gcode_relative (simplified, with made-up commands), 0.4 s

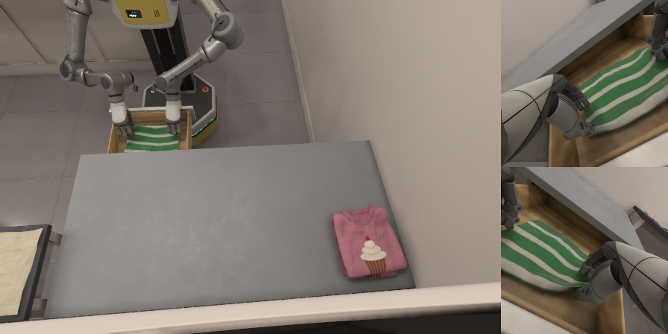R 592 -97 736, 2 5 -100, 100 0 2, 30, tips 15 28 134, 25 74 135, 7 74 135, -12 74 131. L 591 104 735, 2 -5 -100, -100 0 -2, 34, tips 14 -26 134, 25 -76 135, 6 -76 135, -11 -76 131. Base. Camera 1374 390 1844, -44 6 -89, 7 100 3

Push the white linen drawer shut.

T1 G91 G1 X0.6 Y0.0 Z28.0 A0.0 B0.0 C0.0 S43.7
T1 M100 (thumb) -0.4 -4.6 0.0
T1 M100 (index) 0.0 4.8 0.0
T1 M100 (middle) 0.0 4.8 0.0
T1 M100 (ring) 0.0 4.8 0.0
T2 G91 G1 X0.5 Y0.5 Z29.2 A0.0 B0.0 C0.0 S43.6
T2 M100 (thumb) -0.4 2.6 0.0
T2 M100 (index) 0.0 -2.8 0.0
T2 M100 (middle) 0.0 -0.8 0.0
T2 M100 (ring) 0.0 -2.8 0.0
